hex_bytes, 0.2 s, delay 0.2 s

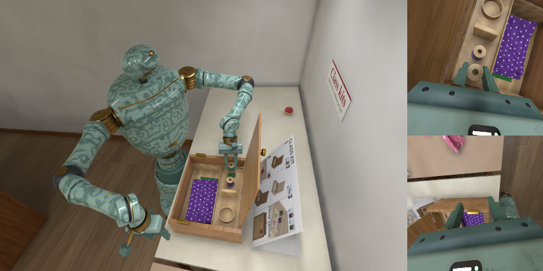R -259 721 250, 15 99 -2, -99 15 7, 55. L 20 824 595, -5 86 -50, -100 0 10, 31. Base. Camera 959, -10 70 70, 99 14 0

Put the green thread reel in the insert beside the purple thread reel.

8008008008008008007F67CE806843800800800CE6800800800
